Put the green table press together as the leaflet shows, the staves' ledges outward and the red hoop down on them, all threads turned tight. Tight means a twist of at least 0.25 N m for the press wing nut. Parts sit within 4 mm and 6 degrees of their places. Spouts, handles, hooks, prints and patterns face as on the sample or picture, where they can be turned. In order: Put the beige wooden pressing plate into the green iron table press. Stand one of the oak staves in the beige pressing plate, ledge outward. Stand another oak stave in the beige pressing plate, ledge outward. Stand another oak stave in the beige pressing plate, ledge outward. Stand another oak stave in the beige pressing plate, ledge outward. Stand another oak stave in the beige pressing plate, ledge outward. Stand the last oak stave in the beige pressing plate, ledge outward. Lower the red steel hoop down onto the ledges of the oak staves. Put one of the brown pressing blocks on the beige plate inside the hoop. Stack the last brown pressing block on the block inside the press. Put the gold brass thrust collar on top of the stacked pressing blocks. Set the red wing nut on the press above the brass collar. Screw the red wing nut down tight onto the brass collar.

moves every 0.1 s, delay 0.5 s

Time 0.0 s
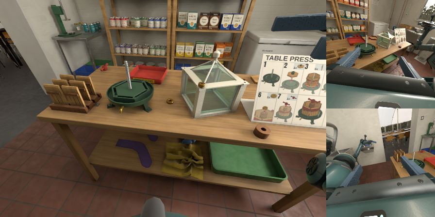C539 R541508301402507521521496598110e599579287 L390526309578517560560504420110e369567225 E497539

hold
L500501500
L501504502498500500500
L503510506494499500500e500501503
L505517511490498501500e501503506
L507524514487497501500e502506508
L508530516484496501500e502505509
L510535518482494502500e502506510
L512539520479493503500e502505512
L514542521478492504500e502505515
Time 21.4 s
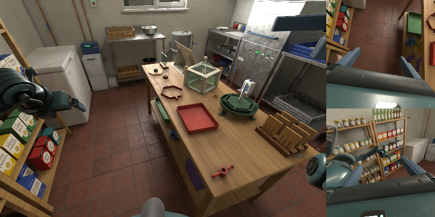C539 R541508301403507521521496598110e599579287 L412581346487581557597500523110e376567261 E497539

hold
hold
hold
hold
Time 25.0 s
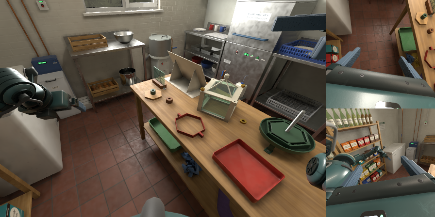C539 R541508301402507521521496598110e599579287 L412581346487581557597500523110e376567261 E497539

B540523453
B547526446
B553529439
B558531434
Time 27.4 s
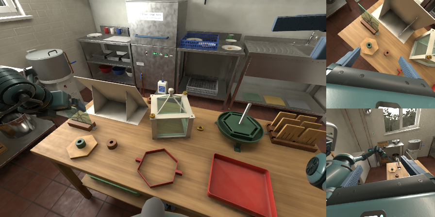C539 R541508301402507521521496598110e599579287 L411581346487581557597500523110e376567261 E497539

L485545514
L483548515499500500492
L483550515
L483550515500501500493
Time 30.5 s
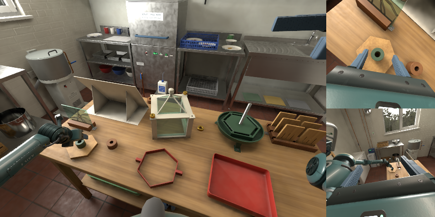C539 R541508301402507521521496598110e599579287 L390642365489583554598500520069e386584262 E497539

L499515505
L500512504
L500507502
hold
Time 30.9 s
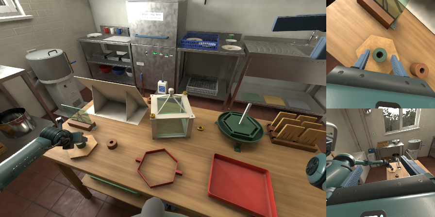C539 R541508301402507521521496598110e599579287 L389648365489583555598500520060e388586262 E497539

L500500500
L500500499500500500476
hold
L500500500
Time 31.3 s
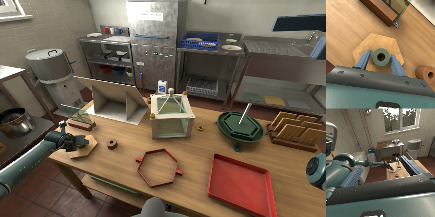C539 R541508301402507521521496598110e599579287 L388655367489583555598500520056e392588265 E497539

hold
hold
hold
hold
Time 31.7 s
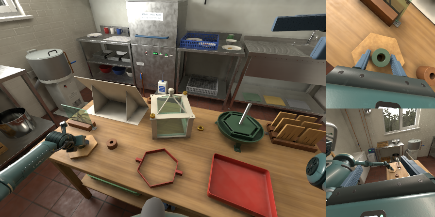C539 R541508301402507521521496598110e599579287 L388655367489583555598500520051e392588265 E497539

L500493500
L499484500500499500500
L494470498500498500500
L490459493500497500500
L485453489501495500500
L482451487501494500500
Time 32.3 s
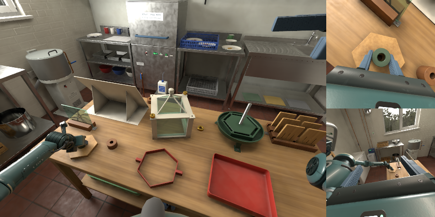C539 R541508301402507521521496598110e599579287 L388655367489583555598500520044e392588265 E497539

L480450486500494500500
L480449487500494500500
L480450487501493500500
L479450486501493500500
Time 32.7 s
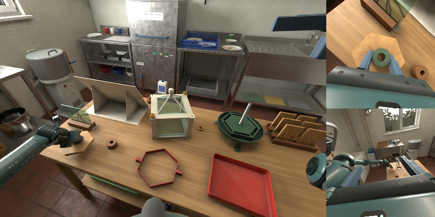C539 R541508301402507521521496598110e599579287 L386643365487583554597500523044e387585263 E497539

L479449486500494500500
L480449486500494500500
L481450486500494500500
L480451486500493500500
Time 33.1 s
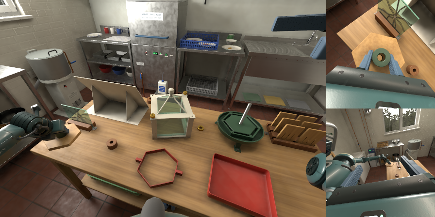C539 R541508301402507521521496598110e599579287 L378623359482583553595500532044e378576257 E497539

L481454487501494500500
L484459488501495500500
L488469491500496500500
L492478494500497501500
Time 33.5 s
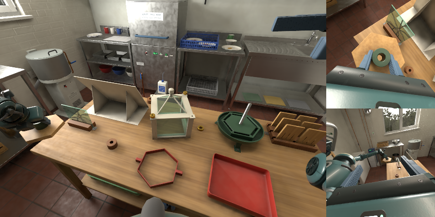C539 R541508301402507521521496598110e599579287 L369602353477583551591500541044e372567252 E497539

L496490497
hold
hold
hold
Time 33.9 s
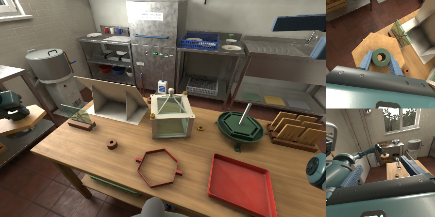C539 R541508301402507521521496598110e599579287 L362585348474583549588500548044e369559249 E497539

B499498500
B498495498
B496490495
B493485493
B491480491
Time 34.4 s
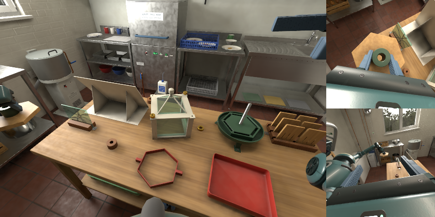C539 R541508301402507521521496598110e599579287 L360581347472583548587500550044e368558249 E497539

B489475489
B487471487
B486468485
B485466484
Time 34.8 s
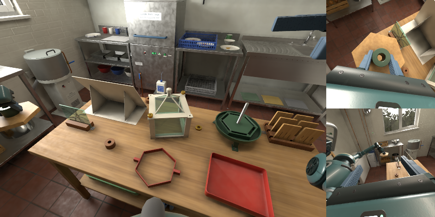C539 R541508301403507521521496598110e598579288 L360581347472583548587500549044e368558249 E497539

B484464483
B483463483
B483462482
B484463482
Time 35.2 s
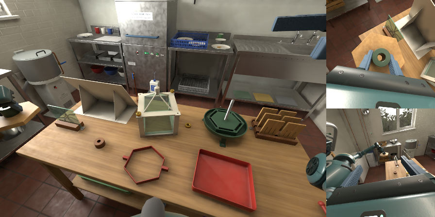C539 R541508301402507521521496598110e597579288 L360581347472583548587500549044e367558249 E497539

B484464483
B485466485
B486469486
B488472487
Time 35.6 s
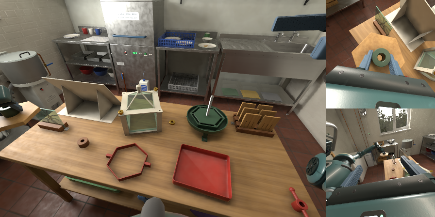C539 R541508301402507521521496598110e597579288 L360581347472583548587500550044e366558249 E497539

B489476488
B491480491
B493485493
B496490495
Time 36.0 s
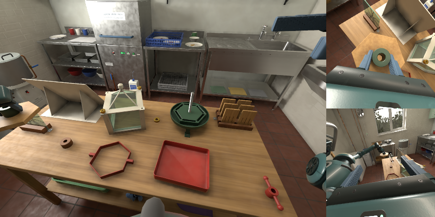C539 R541508301402507521521496598110e597579288 L360581347472583548587500550044e366558249 E497539

hold
B500498499
B500497500
B499494499
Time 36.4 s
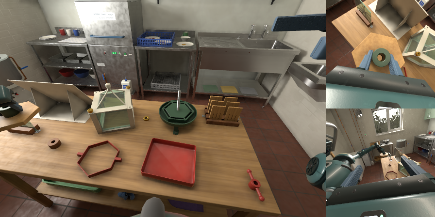C539 R541508301402507521521496598110e598579288 L360581347472583548587500550044e367558249 E497539

B498491498
B498488497
B498485497
B498483496
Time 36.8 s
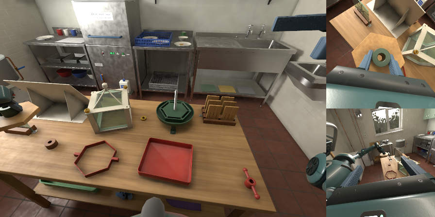C539 R541508301403507521521496598110e599579287 L360581347472583548587500550044e369558249 E497539

B497481496
B497478495
B497476495
B496474494
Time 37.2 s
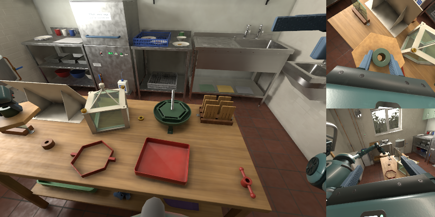C539 R541508301402507521521496598110e598579287 L360581347472583549587500550044e368558249 E497539

B496471494
B495469493
B495468493
B495466492
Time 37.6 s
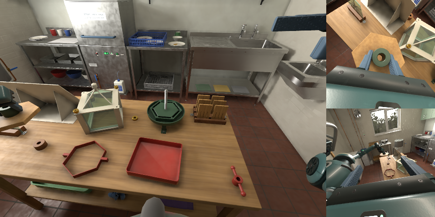C539 R541508301402507521521496598110e598579288 L360581347472583549587500549044e367558249 E497539

B495465492
B495463492
B495462492
B494461491
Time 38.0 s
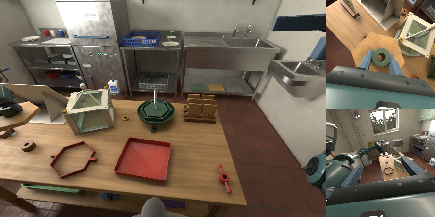C539 R541508301402507521521496598110e597579288 L360581347472583548587500549044e367558249 E497539

B494460491
B494460491
B494459491
B494459491
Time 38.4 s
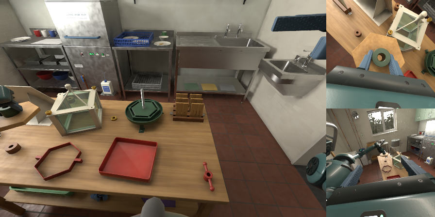C539 R541508301402507521521496598110e597579288 L360581347472583548587500550044e366558249 E497539

B494459491
B494459491
B494459491
B494459491
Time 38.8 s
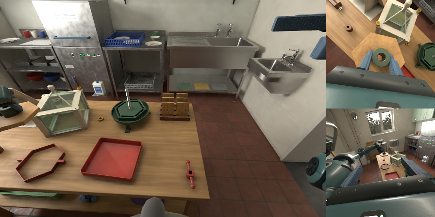C539 R541508301402507521521496598110e597579288 L360581347472583548587500550044e366558249 E497539

B494460491
B494461491
B494462492
B495463492
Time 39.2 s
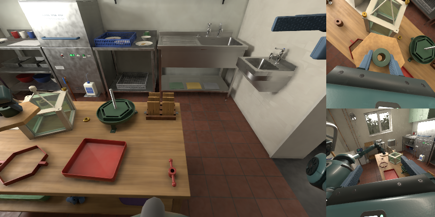C539 R541508301402507521521496598110e597579288 L360581347472583548587500550044e366558249 E497539

B495465492
B495466492
B495468493
B496470493
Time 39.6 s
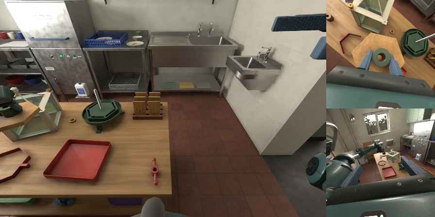C539 R541508301402507521521496598110e597579288 L360581347472583548587500550044e366558249 E497539

B496472494
B496473494
B496475495
B497478495
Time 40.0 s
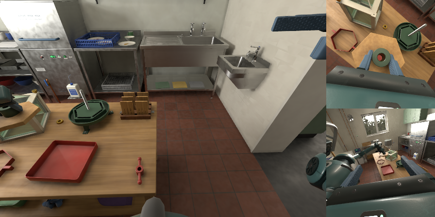C539 R541508301402507521521496598110e597579287 L360581347472583548587500550044e367558249 E497539

B498481496
B498484496
B498486497
B498488497
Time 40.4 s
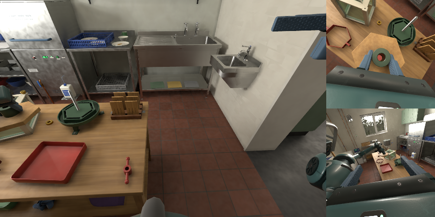C539 R541508301402507521521496598110e598579287 L360581347472583548587500550044e367558249 E497539

B499491498
B499494499
hold
B501498500
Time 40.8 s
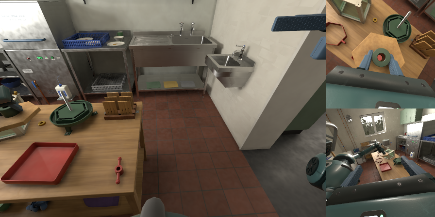C539 R541508301402507521521496598110e598579287 L360581347472583548587500550044e368558249 E497539

B507494500
B514487500
B522480500
B528474500
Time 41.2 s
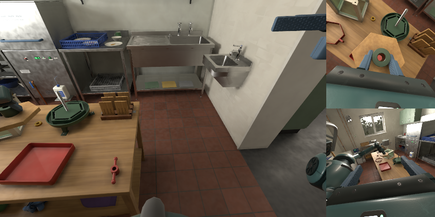C539 R541508301402507521521496598110e599579287 L360581347472583548587500550044e368558249 E497539

B533470500
B536467500
B538465500
B538464500
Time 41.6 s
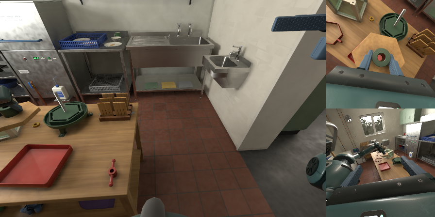C539 R541508301403507521521496598110e599579286 L360581347472583549587500549044e368558248 E497539

B537465500
B535468500
B531472500
B525477501
